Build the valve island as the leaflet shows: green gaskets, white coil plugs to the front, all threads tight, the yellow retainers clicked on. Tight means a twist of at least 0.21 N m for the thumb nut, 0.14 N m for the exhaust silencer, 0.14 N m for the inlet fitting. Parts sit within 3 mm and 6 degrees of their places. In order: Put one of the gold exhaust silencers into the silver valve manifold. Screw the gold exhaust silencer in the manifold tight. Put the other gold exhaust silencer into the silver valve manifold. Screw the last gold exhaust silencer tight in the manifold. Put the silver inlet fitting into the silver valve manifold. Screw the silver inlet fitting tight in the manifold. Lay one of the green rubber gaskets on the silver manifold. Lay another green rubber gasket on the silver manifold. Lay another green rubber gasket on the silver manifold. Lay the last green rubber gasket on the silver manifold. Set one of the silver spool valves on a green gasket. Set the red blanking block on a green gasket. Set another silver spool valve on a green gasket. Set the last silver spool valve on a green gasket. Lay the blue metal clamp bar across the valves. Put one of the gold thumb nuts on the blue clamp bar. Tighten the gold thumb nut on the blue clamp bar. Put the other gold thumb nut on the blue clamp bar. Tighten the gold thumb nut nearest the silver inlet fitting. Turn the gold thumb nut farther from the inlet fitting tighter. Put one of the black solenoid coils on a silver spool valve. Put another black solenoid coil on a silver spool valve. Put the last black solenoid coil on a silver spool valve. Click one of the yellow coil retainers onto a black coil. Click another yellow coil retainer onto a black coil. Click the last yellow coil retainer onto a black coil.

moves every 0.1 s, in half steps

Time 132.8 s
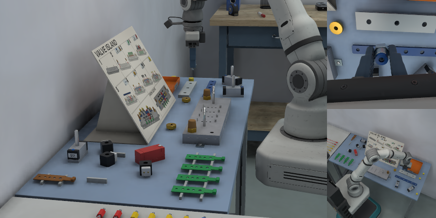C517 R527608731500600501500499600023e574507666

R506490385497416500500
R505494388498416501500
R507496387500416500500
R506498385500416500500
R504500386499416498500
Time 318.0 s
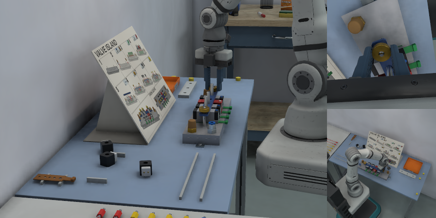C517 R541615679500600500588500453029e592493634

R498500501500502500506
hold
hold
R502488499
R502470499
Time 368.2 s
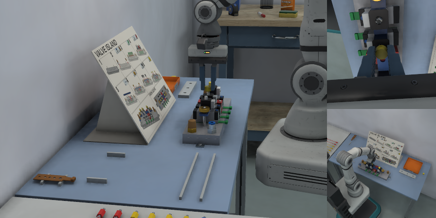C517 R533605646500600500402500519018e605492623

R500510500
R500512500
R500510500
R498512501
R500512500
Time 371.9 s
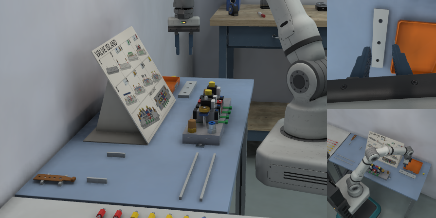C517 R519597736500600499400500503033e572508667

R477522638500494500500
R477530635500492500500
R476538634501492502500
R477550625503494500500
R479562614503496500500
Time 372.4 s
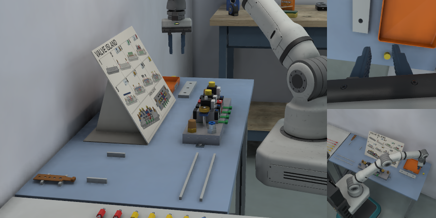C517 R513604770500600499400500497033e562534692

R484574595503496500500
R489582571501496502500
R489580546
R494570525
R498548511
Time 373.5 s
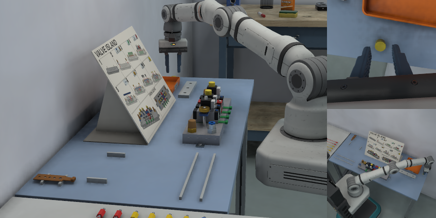C517 R510626787500600500400500495033e557564706

R503510500
R503520500
R503526500
R502524499
R500518500
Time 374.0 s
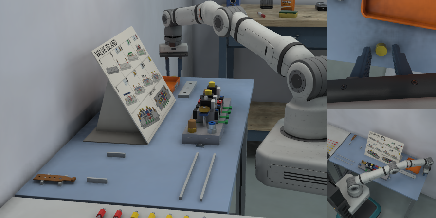C517 R511631787500600500400500495033e557564706

R500514500
R500510500
R500506500500500497466
hold
R500500500500500500500
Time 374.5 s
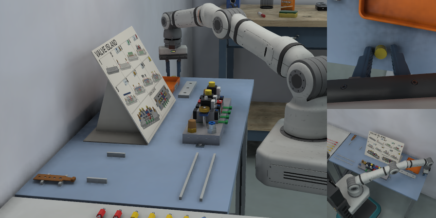C517 R510633787501600500400501495025e556566707

hold
hold
hold
R500496500
R502476499
R500452497
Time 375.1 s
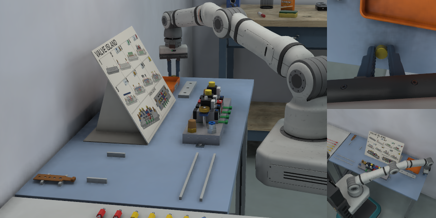C517 R511632787500600500400500495019e557565707

R502424489500498500500
R503408475
R507402447500496500500
R511408422500494500500
R513422398500492500500
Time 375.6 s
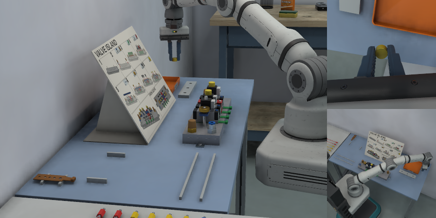C517 R512610777500600501400500492019e560543698

R514438386499490498500
R515452378499490498500
R517462374497490500500
R519472373497490500500
R518478371499490498500
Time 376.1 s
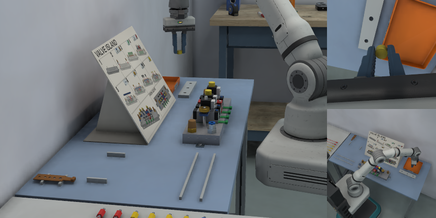C517 R516598747500600500401500484019e568514674

R518484371499490498500
R517488370500490500500
R518494371498490501500
R517496370497490500500
R517498370497490500500
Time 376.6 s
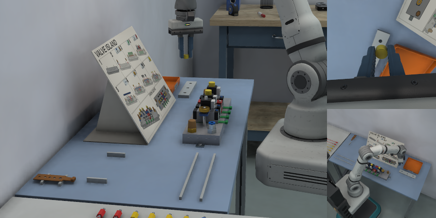C517 R521596714500600501403500475019e578500652

R517498370499490498500
R518498371499490498500
R518498371497490500500
R517500370498490501500
R517500370498490501500
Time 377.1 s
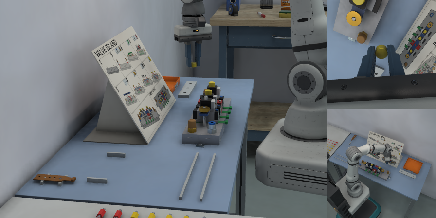C517 R525596681500600501406500467019e591493633

R517500370499490498500
R516498372499490498500
R515500374497490500500
R514500379498490501500
R510504394497490500500
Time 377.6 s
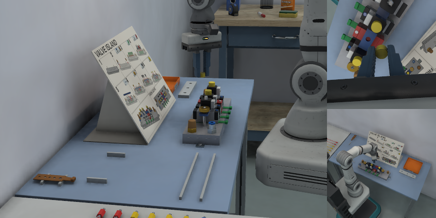C517 R530596649500600501409500458019e606492622

R509510413497492500500
R504522439
R502530463
R500522483
R499510496500498500500
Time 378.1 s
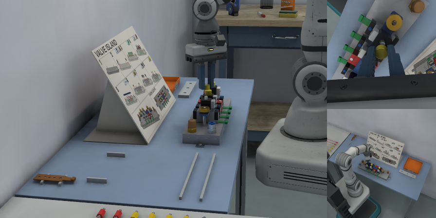C517 R531601635501600500411500455019e608492622

hold
hold
hold
hold
R500508500500502500500
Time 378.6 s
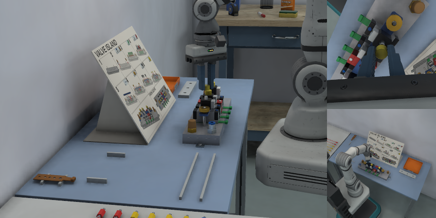C517 R531602635500600500411500454019e608492622

R500516500
R500518500
R500514500
R500510500
R500510500
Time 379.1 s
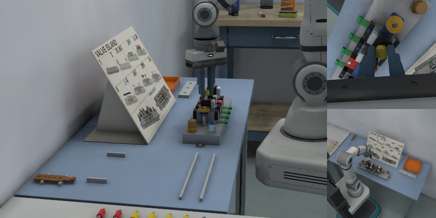C517 R531605635500600500411500455019e605492623

R500510500
R500510500
R500510500
R500510500
R500512500
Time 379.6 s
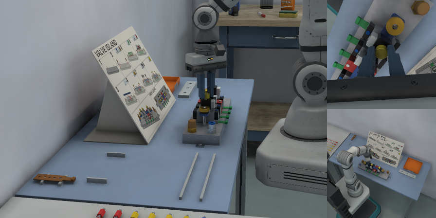C517 R531608635500600500411500455019e603492623

R500512500
R500514500
R500518500
hold
hold
R501508502
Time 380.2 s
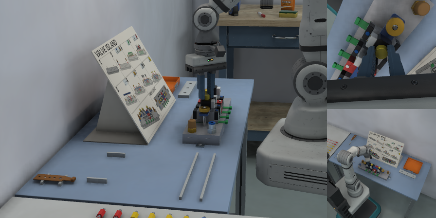C517 R531608635500600500411500455019e602492623

R501500502
R501496502
R501494502
hold
R501492502
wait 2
R501492502500500500510
hold
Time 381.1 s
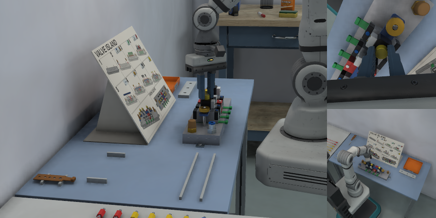C517 R531608635500600500411500455019e603492623

hold
R500494500
hold
hold
R500484500
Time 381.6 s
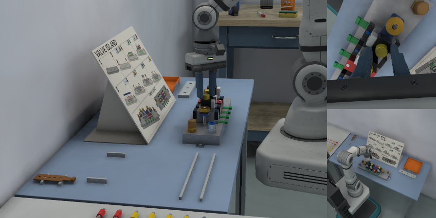C517 R531607635500600500411500455029e603492623

R500456500
R500424500500500500531
R503402500
R504394499
R509396498
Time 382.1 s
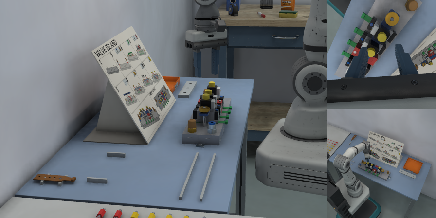C517 R532589635500600500411500455048e615492621

R519414495500500500500
R532440493
R532468493
R518488497
R504498499
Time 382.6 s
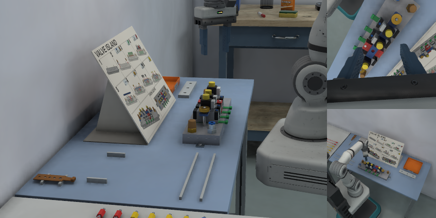C517 R538575634500600500411500455060e627494619

hold
hold
hold
hold
hold
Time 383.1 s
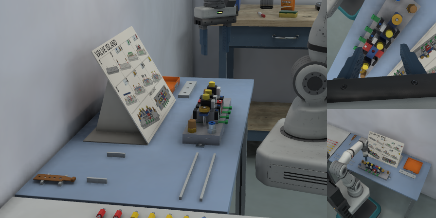C517 R538575634500600500411500455060e627494619

hold
hold
hold
hold
